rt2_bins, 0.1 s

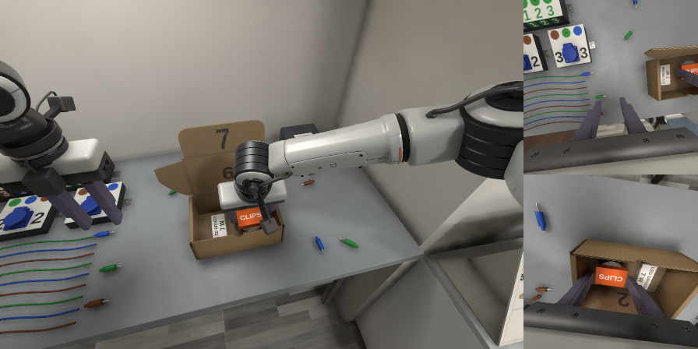R 499 22 39, 30 6 -95, -20 98 0, 79. L 410 300 160, 0 0 -100, 19 -98 0, 44. Base. Camera 151 -1 545, 70 -1 -72, -2 -100 0

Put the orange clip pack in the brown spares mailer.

0 126 127 140 128 128 128 98 130 122 132 130 130 103 168 128 128 128
